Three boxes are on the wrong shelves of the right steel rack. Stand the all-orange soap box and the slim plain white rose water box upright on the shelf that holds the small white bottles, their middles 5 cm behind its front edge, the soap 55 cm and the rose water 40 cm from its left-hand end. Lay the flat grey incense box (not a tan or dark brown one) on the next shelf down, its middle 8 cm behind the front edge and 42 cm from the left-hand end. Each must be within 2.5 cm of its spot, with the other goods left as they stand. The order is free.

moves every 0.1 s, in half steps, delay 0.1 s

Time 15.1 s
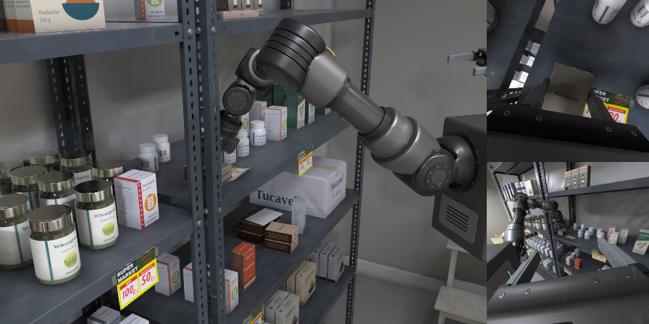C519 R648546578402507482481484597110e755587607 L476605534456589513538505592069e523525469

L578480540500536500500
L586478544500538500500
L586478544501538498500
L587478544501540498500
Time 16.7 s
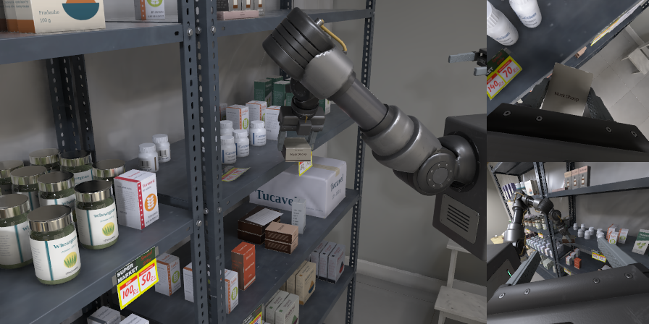C519 R649546578402507482482484597110e755587607 L535604560492589545600506506069e520529470

L490604471500538500500
L491606469500538500500
L492604471500538500500
L492606474497534501500
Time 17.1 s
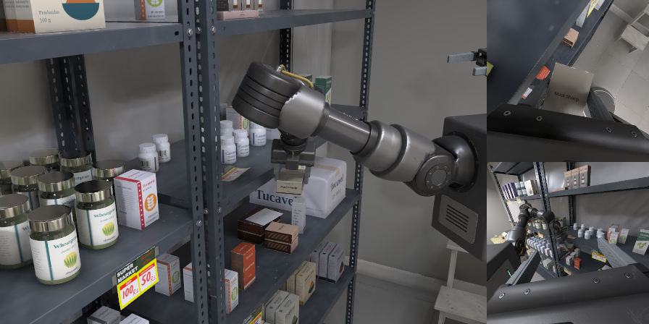C519 R648546578402507482481484597110e755587607 L533625554505588546598505479069e508554465

L493606481499526502500
L498606490
L503606504500500500500
L506604516500486500500
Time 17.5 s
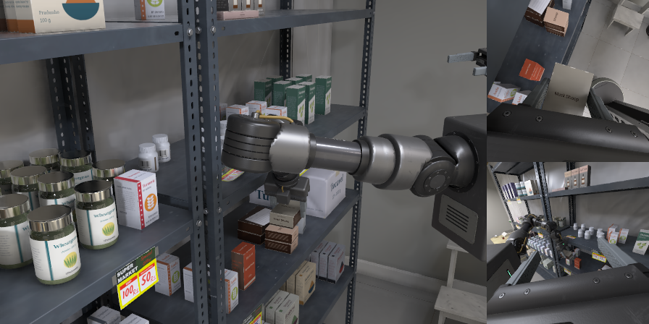C519 R648546578402507482481484597110e755587607 L532647551512589545593506465069e503571465

L508606526500474500500
L507604532500464500500
L508604535499462502500
L509604536499460502500
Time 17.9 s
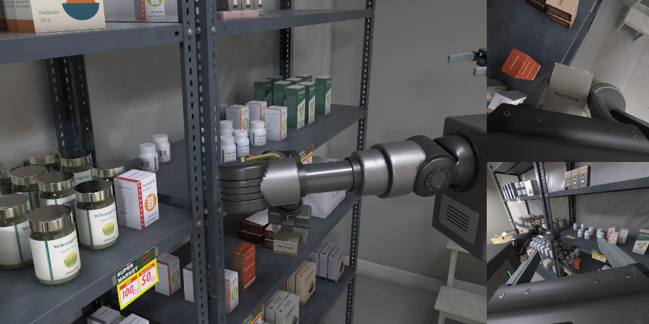C519 R648546578402507482482484597110e755587607 L533666556505589546598505479069e501593471

L511602537499460502500
L507596537500460500500
L500588542502460501500
L490574548502460501500
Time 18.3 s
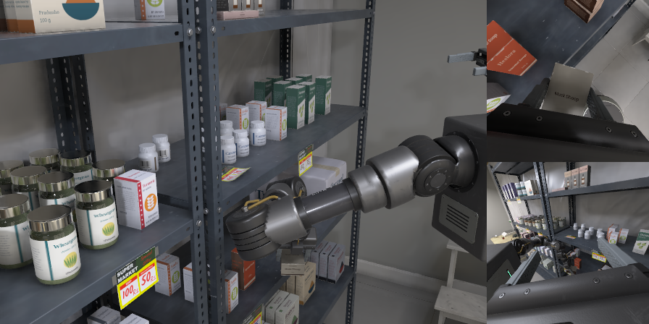C519 R648546578402507482482484597110e755587607 L535689564491589545599505509069e509626482

L481556558500460500500
L470536568500460500500
L461522577501458503500
L456512581501458503500
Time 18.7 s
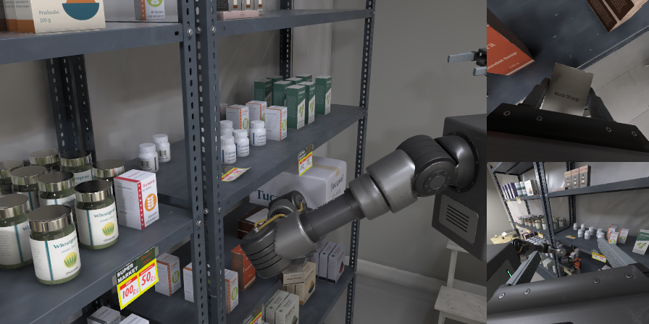C519 R648546578402507483482484597110e755587607 L532700575481589541595505532069e515637491

L454508582500460500500
L454506582500460500500
L456506577502460501500
L461504568502464501500
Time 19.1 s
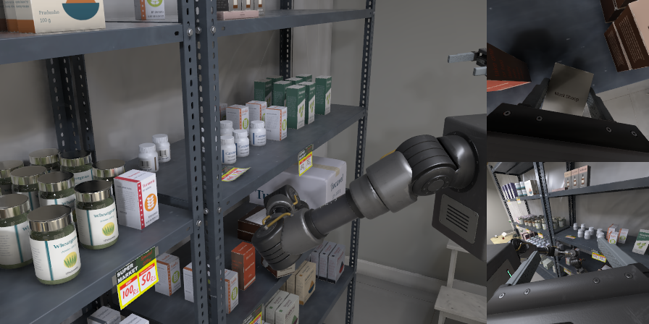C519 R648546578402507483482484597110e755587607 L523703591471589534582505557069e521642509

L467502555502470501500
L476500540502478501500
L483500525502486501500
hold
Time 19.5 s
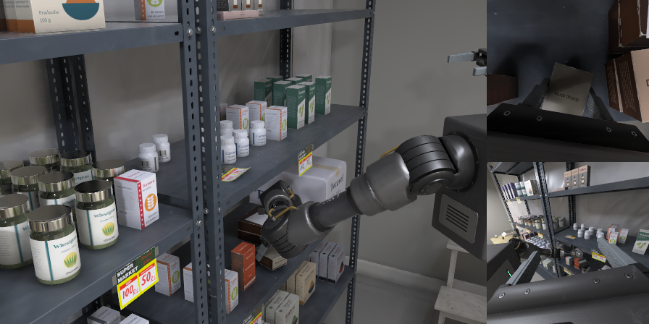C519 R648546578402507483482484597110e755587607 L517704604463589527568506573069e527642523

L495498502
hold
hold
hold
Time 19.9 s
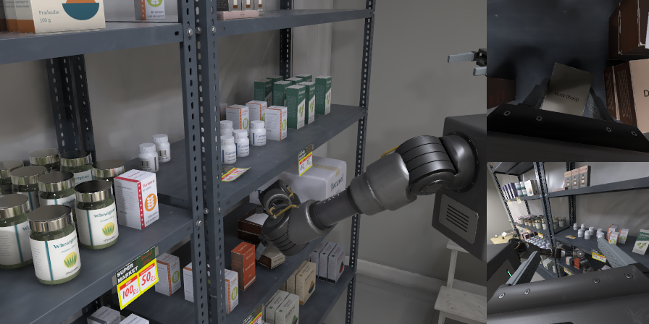C519 R648546578402507482481484597110e755587607 L516704604463589527567505574069e527641523

L500504500
L500510500
L500514500
L498516499
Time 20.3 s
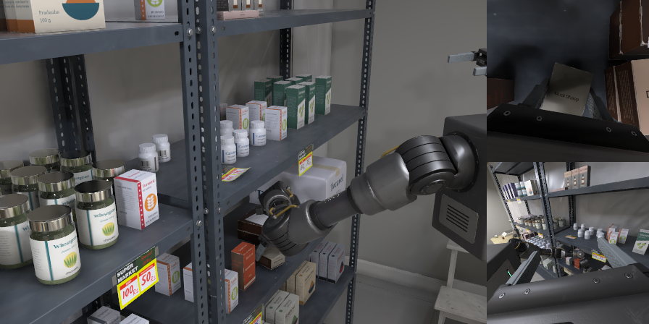C519 R648546578402507482482484597110e755587607 L516706605463589527567505574069e528642523

L498514499
L500510500
hold
L501504498
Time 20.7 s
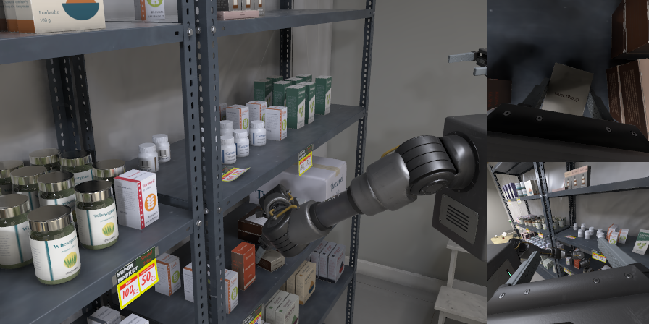C519 R648546578402507482481484597110e755587607 L515708605463589527566505575069e528642522

hold
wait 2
L501504498497500501524
hold
hold
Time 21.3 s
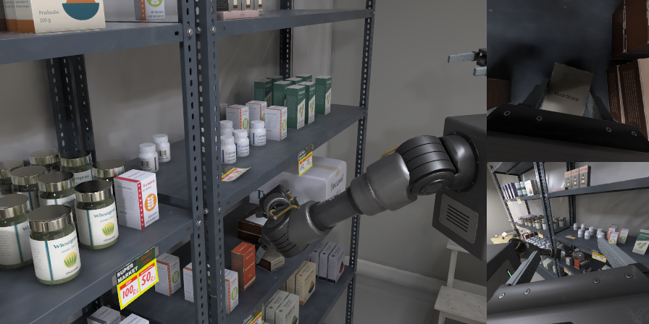C519 R648546578402507482482484597110e755587607 L516708604463589527566505575081e528642522

hold
L503494499
L504484495
L511472490502500501500
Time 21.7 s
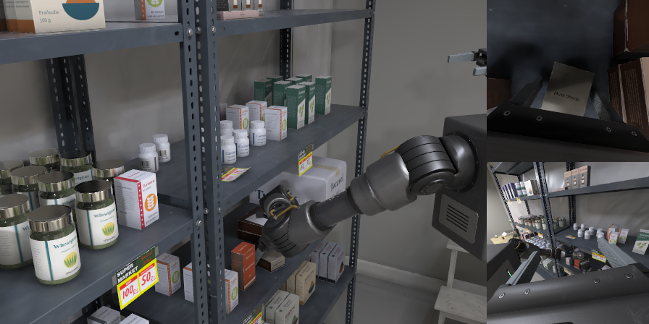C519 R648546578402507482482484597110e755587607 L516708604463589527566506574093e528642523

L523462484505498504500e506512492
L541466475508498511500e515526483
L562482468512496517500
L576500461516496521500
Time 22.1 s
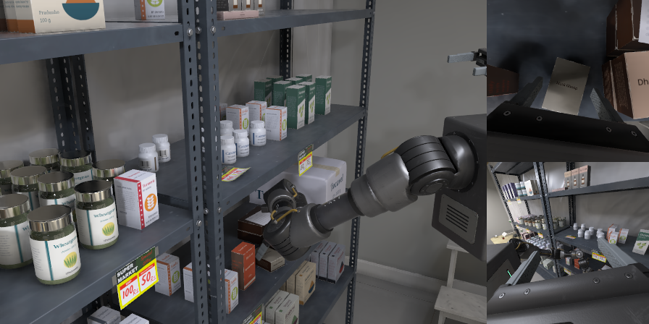C519 R648546578402507482481484597110e755587607 L521701600458586530566506575093e530647519

L584510460521496526500e527546453
L573512464518496522500e512530461
L557510470513496515500
L530504483508498511500
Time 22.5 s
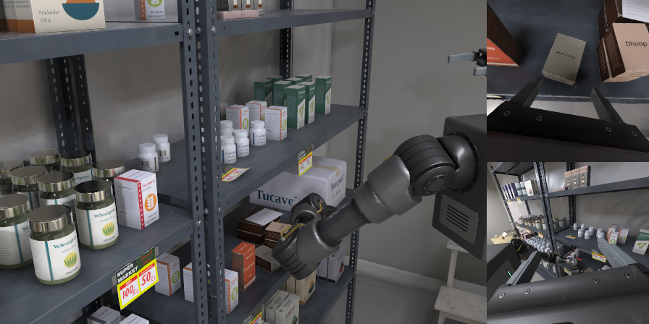C519 R648546578402507482481484597110e755587607 L537702593445574539562506578093e533653512

L512504493
hold
hold
hold
